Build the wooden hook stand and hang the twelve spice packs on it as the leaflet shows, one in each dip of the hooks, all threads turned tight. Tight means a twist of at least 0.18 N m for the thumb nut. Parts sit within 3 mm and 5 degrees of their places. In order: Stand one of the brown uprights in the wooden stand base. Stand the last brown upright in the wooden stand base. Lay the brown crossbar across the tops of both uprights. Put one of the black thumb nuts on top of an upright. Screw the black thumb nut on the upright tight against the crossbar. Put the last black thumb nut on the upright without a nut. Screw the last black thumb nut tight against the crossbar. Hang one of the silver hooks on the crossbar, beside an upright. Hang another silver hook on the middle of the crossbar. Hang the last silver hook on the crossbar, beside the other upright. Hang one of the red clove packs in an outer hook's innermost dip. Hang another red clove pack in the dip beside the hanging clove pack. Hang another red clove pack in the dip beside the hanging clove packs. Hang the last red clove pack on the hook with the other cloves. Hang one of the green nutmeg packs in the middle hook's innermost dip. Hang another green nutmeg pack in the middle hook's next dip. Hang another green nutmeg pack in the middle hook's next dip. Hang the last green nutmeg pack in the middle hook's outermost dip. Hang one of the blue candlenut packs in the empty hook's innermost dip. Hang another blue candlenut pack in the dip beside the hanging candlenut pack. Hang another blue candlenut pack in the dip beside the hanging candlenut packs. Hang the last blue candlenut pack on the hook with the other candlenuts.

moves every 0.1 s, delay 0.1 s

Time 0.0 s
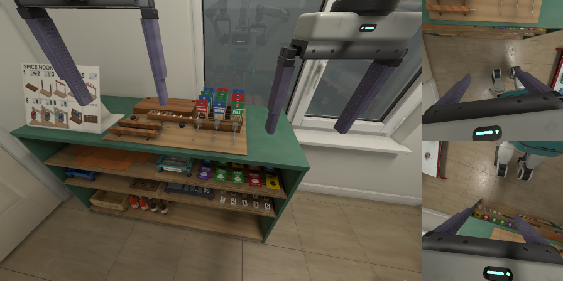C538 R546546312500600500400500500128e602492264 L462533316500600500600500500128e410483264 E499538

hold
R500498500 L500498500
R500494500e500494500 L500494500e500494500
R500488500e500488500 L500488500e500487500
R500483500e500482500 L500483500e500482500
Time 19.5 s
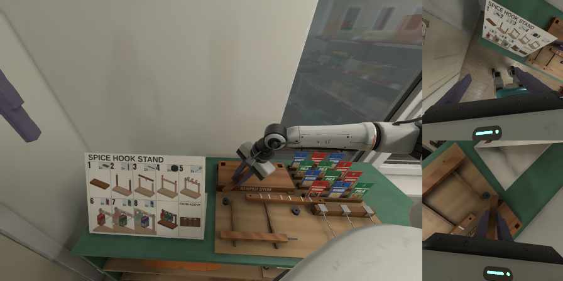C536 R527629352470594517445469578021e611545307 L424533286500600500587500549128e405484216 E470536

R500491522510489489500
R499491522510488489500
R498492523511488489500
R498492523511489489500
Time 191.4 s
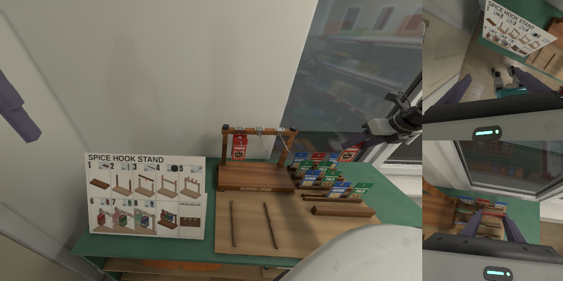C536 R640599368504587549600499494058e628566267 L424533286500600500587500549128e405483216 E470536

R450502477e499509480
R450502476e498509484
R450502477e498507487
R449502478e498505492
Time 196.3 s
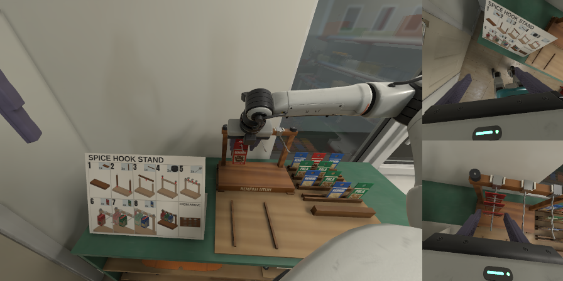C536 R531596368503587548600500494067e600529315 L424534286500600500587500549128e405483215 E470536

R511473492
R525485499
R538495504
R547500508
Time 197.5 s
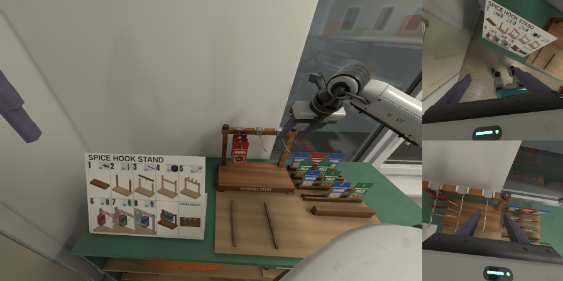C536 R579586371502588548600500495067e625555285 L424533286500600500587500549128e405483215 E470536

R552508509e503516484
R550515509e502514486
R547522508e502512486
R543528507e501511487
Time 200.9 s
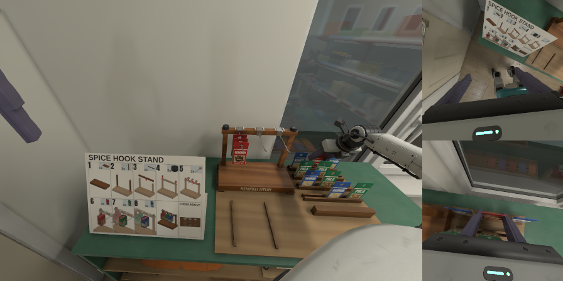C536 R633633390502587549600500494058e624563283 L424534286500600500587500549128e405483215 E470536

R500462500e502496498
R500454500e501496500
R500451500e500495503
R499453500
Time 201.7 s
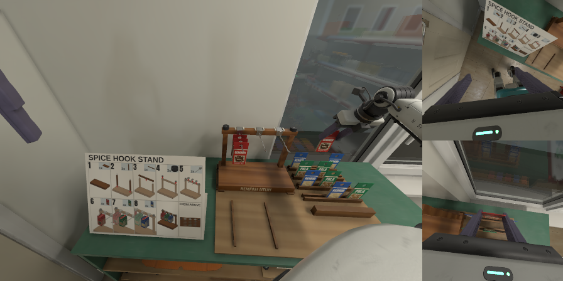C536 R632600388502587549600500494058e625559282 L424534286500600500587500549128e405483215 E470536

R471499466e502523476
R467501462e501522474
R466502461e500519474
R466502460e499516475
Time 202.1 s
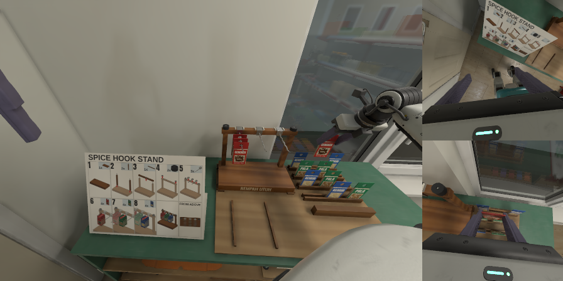C536 R620598374503587549600500494058e626568272 L424533286500600500587500549128e405483216 E470536

R465502461e498514477
R463502463e498511482
R459502467e498508488
R455502474e499502497
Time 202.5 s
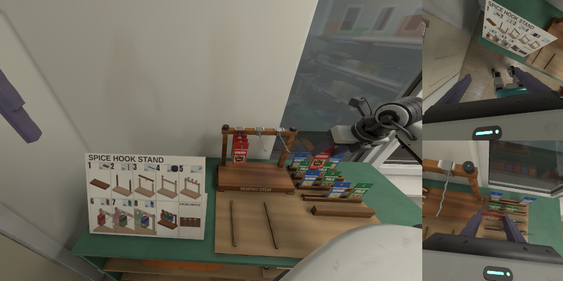C536 R607599360503587549600500494058e625575262 L424534286500600500587500549128e405484216 E470536

R451501481e501496508
R448501489e502489522
R447501496e502482533
R447500500
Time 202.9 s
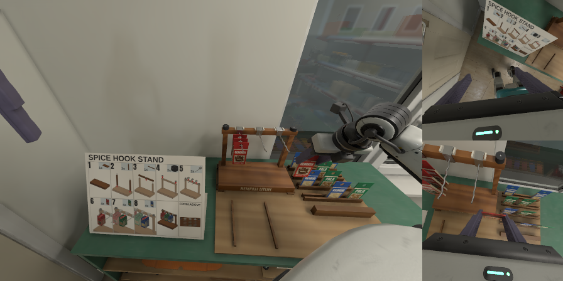C536 R584599349503587549600500494058e625573265 L424533286500600500587500549128e405483216 E470536

R447500502e499458546
R447500503e495448549
R447501502e484446553
R447501502e474450554
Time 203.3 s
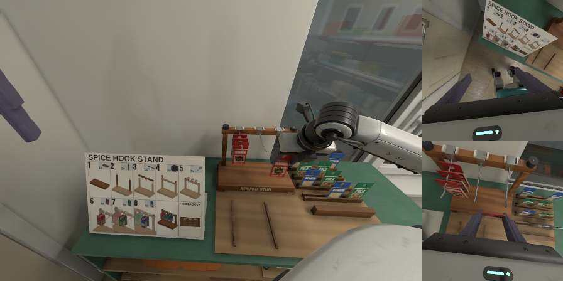C536 R561599350504587549600499494058e625555285 L424533286500600500587500549128e405483216 E470536

R447500503e464457552
R451500503e460465545
R457500501e462472535
R470500501500500501500
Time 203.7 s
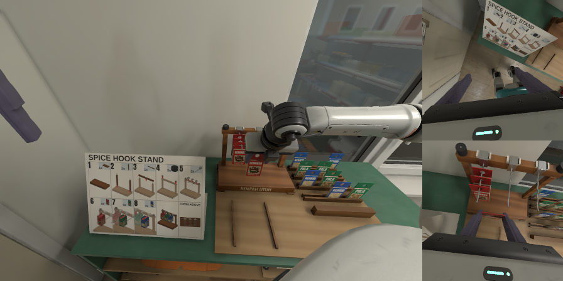C536 R539599351504587549600499494058e611536307 L424533286500600500587500549128e405483215 E470536

R482500501
R492500501
hold
hold
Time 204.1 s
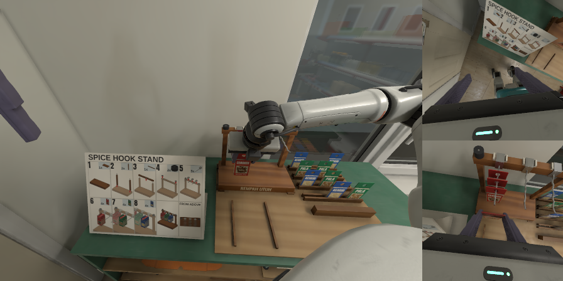C536 R530599352503587549600500493058e602530314 L424533286500600500587500549128e405483215 E470536

hold
hold
R500500504
R500500509
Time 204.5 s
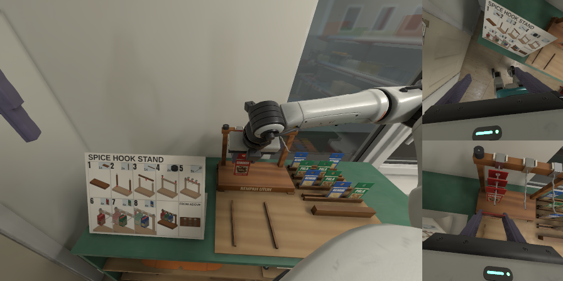C536 R530599352503587549600500494058e602530314 L424533286500600500587500549128e405483216 E470536

R501501516500499500500
R501503521
R501504520
R501505516
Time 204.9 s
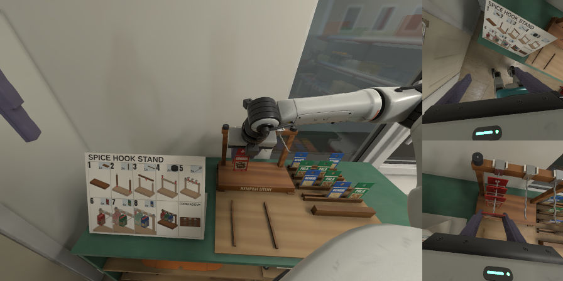C536 R530600359503588548600500494058e602531315 L424533286500600500587500549128e405483215 E470536

R500505511
R500504506500500500510
R500502503500500500509
hold
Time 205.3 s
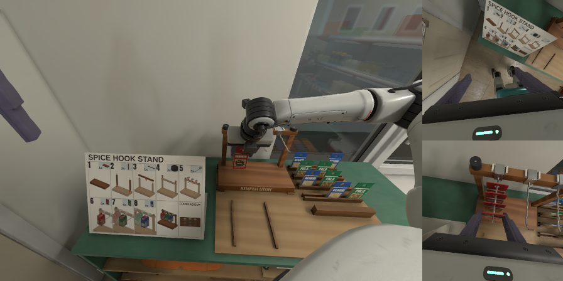C536 R530602363503588548600500494058e601531315 L424533286500600500587500549128e405483215 E470536

hold
R500500500
hold
hold
R500494498
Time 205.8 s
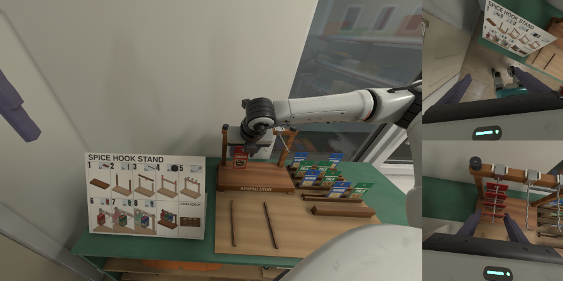C536 R530602364503587548600500494067e601531315 L424533286500600500587500549128e405483215 E470536

R500486495
R499474490
R500466486e504490495
R506467486e507491492
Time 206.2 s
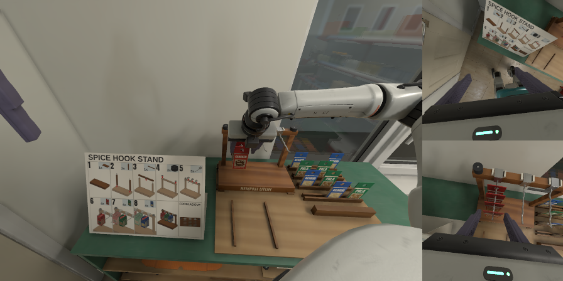C536 R530596361502587549600500495067e602530314 L424533286500600500587500549128e405483215 E470536

R513474487
R527487489
R541498492
R549503492
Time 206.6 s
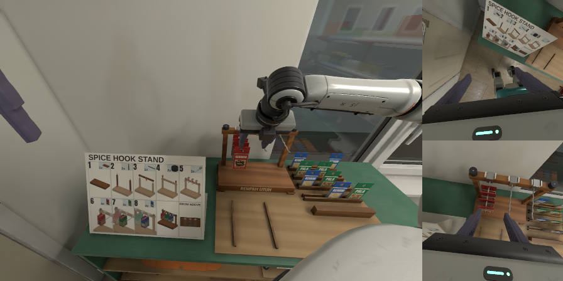C536 R539585355502587549600500495067e609531309 L424534286500600500587500549128e405483215 E470536

R552504492
R552505491
R553505492
R553504492e513545454
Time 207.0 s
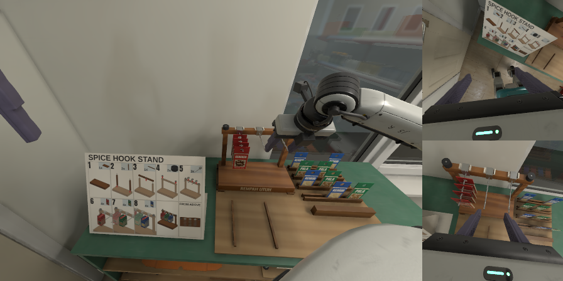C536 R561587351502587549600501495067e623549290 L424533286500600500587500549128e405483216 E470536

R553505491500501499500e506542456
R553508492e504531454
R553510492e503520452
R552511492e500517455
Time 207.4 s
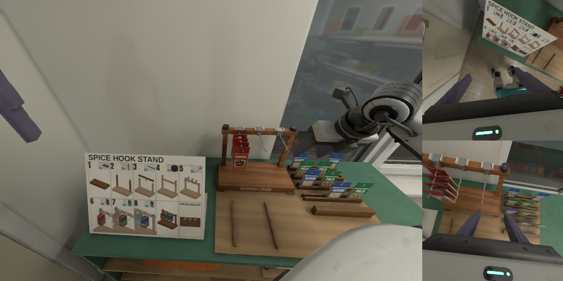C536 R585590347502587548600501495067e627567269 L424533286500600500587500549128e405483215 E470536

R551514492e496517460
R550518492e494516464
R550520492e492514467
R549520492e492511472
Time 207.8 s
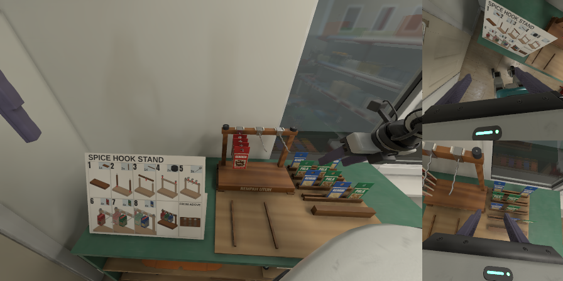C536 R607596343502588548600501495067e625575250 L424533286500600500587500549128e405483215 E470536

R549520493e493508477
R549521492e493507481
R549521492e494505485
R549521492e496504489
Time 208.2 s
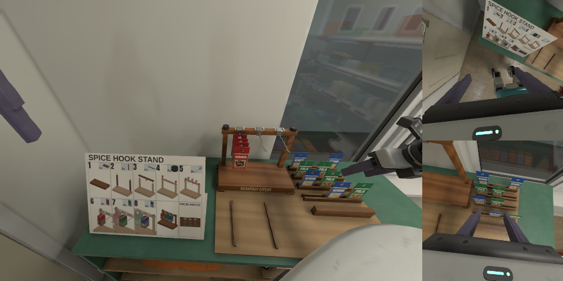C536 R629606339502587548600501495067e622579240 L424534286500600500587500549128e405484215 E470536

R547522492500501499500e497503494
R541522496e498503498
R532522500e499502502
R519518503e500503504
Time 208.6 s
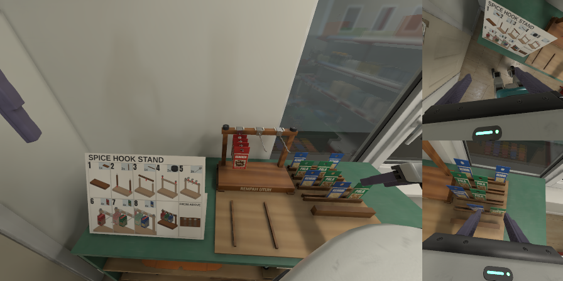C536 R648615337502587549600501494067e620580237 L424534286500600500587500549128e405483216 E470536

R507513506
R501507505
hold
hold
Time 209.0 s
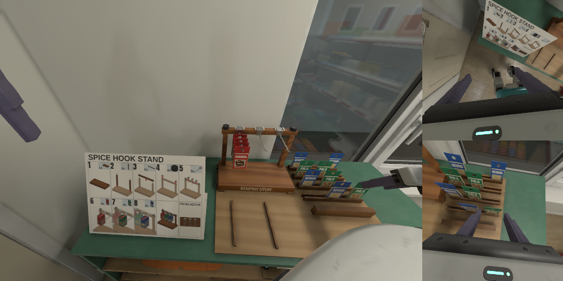C536 R651620338503587548600500494067e621581239 L424533286500600500587500549128e405483215 E470536

hold
hold
R500506502
R501514506
R501522511
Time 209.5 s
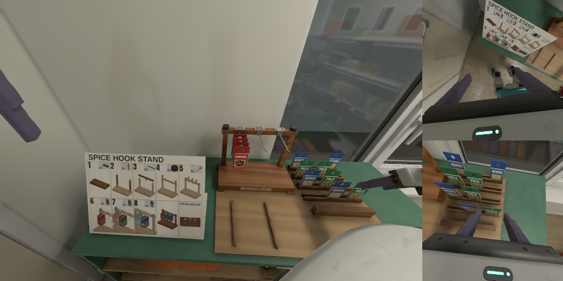C536 R651622339503587548600500494067e620581239 L424533286500600500587500549128e405483216 E470536

R501527514e497508511
R500523513e497508511
R500515509e498505507
R500507504
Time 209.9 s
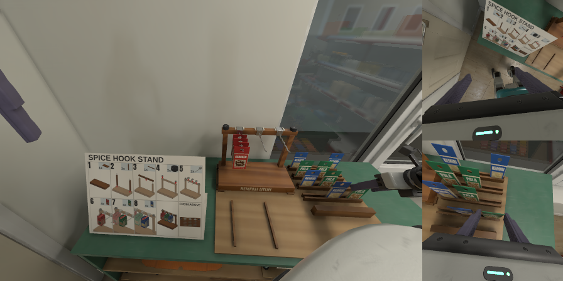C536 R652632344503588548600500494067e620584243 L424533286500600500587500549128e405483215 E470536

hold
hold
R500500500500500500487
hold
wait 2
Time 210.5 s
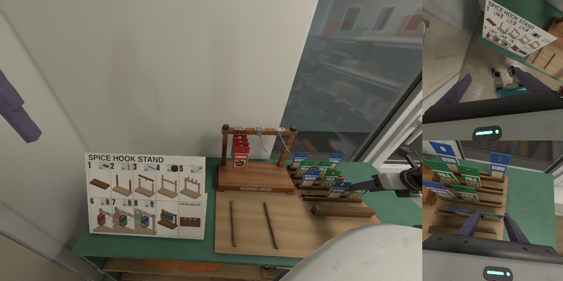C536 R652633345503587548600500494067e619585244 L424533286500600500587500549128e405483215 E470536

hold
hold
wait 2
R500494500
R500486500
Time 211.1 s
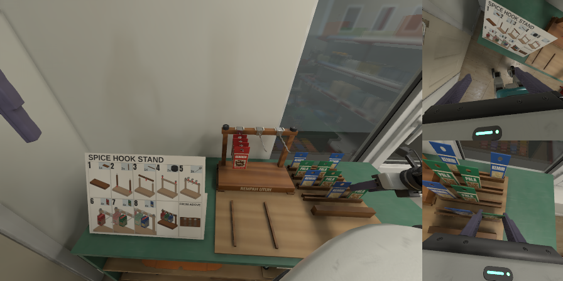C536 R652633345503587548600500494058e619584244 L424533286500600500587500549128e405483215 E470536

R500472500
R500460500e507488503
R499452500e508487507
R498450500e509484508
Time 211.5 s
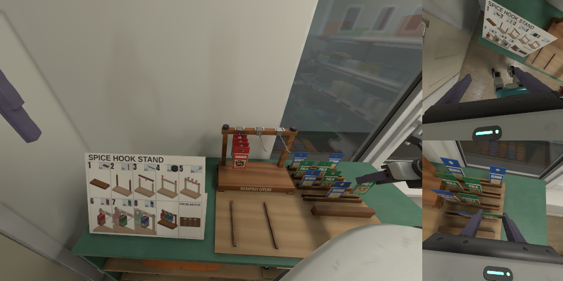C536 R652622345503587549600500494058e622581245 L424533286500600500587500549128e405483216 E470536

R490454501e508485507
R479462501e505490505
R464477502e502496502
R453490503e499502499
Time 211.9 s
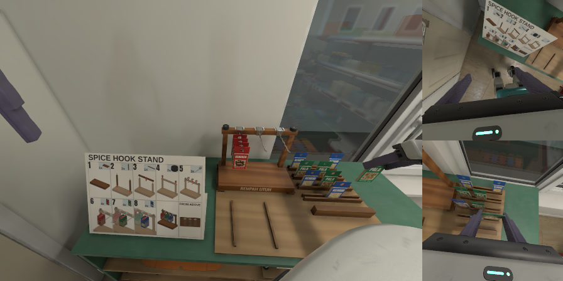C536 R645600345503587549600500494058e625575247 L424533286500600500587500549128e405483216 E470536

R448497503e498504500
R446500502500499501500e499503502
R446501502e500501505
R446500503e501499510
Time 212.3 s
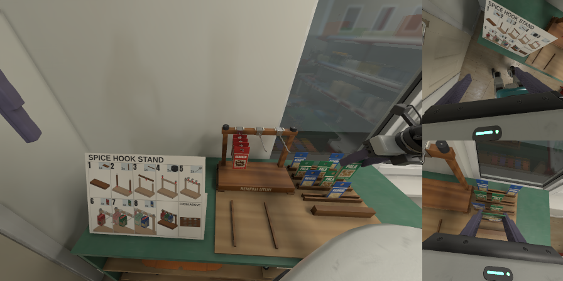C536 R625599346504587549600499494058e625576247 L424533286500600500587500549128e405483216 E470536

R446500503e502497514
R446500502e503495519
R446500502e503493524
R446500503e504488529
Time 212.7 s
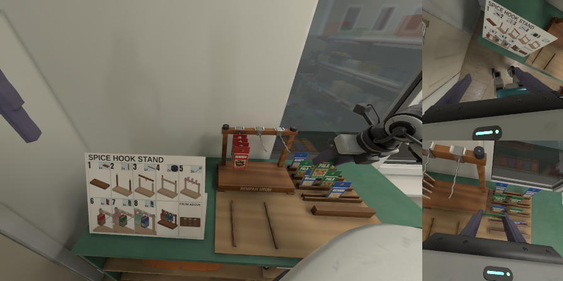C536 R598599348504587549600499494058e626574253 L424533286500600500587500549128e405483216 E470536

R446500503e503483534
R446500502e501478540
R446500502e499474544
R447500502
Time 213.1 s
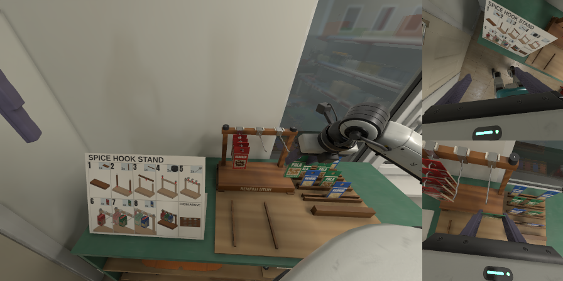C536 R578599349504587549600499494058e627567269 L424533286500600500587500549128e405483215 E470536

R451500502
R456500502
R468500501
R480500501
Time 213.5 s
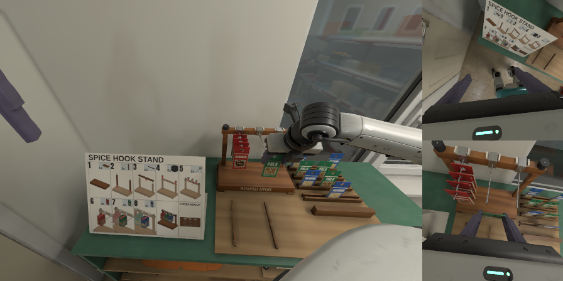C536 R554599350504587549600499494058e623550290 L424533286500600500587500549128e405483215 E470536

R491500500
hold
R500500500
hold
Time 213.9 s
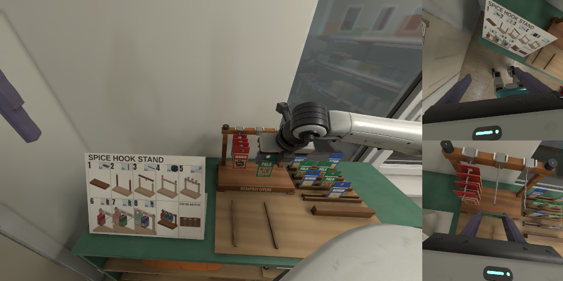C536 R551599350503587549600500494058e620546295 L424533286500600500587500549128e405483215 E470536

hold
R500500505
R501501511
R501502519
R501503525
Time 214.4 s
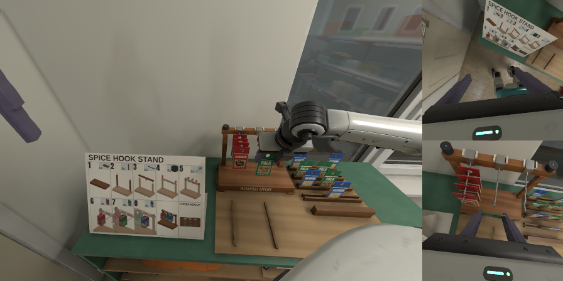C536 R551599353503587549600500494058e620545296 L424533286500600500587500549128e405483216 E470536

R501503529
R501501531
R501499536
R502499539
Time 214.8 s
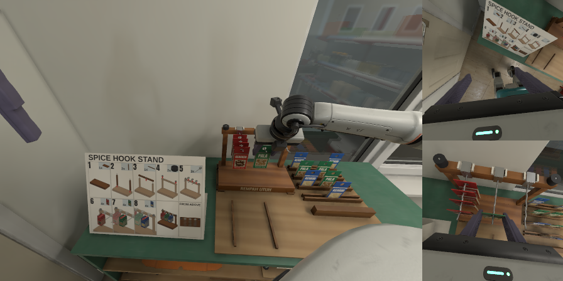C536 R552601365503588548600500494058e617542300 L424533286500600500587500549128e405483215 E470536

R502499535
R501500527
R500502516
R500503508501500500510
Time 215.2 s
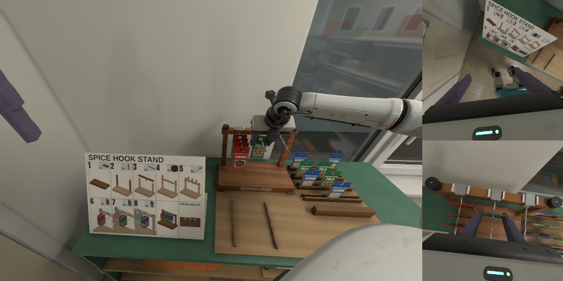C536 R552600379503588548600500494058e613538305 L424533286500600500587500549128e405483215 E470536

R501502504501500500509
hold
R500501500500500500500
hold
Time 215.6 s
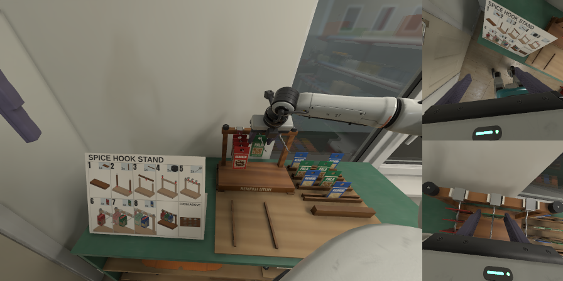C536 R553601382503587549600500494068e612537306 L424533286500600500587500549128e405483215 E470536

hold
hold
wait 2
R500494498
R500486495
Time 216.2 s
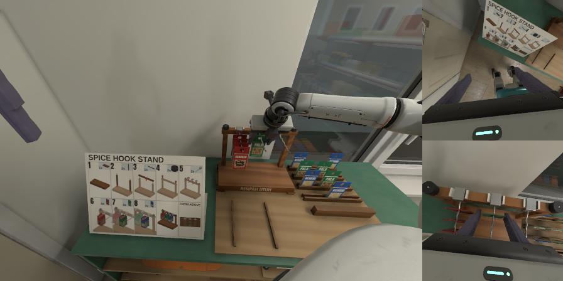C536 R552602382503587549600500494067e612537306 L424533286500600500587500549128e405483215 E470536

R500474490
R500466486
R505466484
R513473483
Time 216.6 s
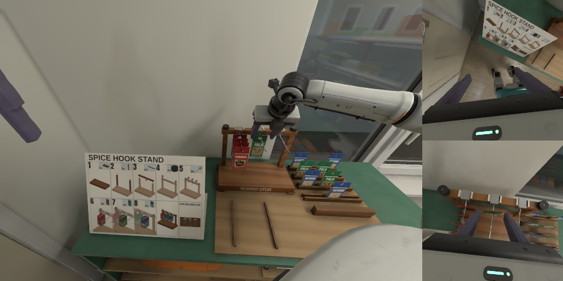C536 R552591378503587549600500494067e614537304 L424533286500600500587500549128e405483215 E470536

R526484482
R539494481
R547500479
R549501479
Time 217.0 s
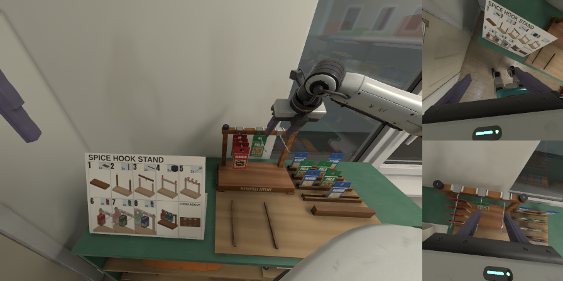C536 R566583369503587549600500494067e621545295 L424533286500600500587500549128e405483215 E470536

R549502479
R549505480e508534462
R550511482e504533462
R548517485e502528462
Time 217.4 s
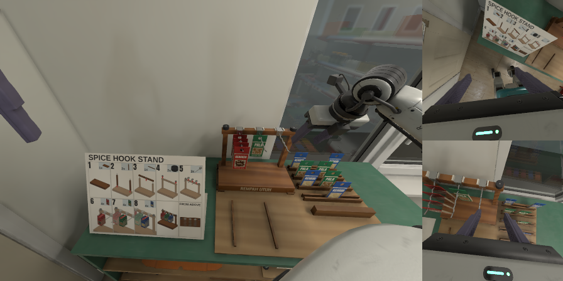C536 R587585360502587549600501495067e627561277 L424533286500600500587500549128e405483216 E470536

R547523488e500523463
R545528491e497520466
R542532493e496516468
R541534495e495514472
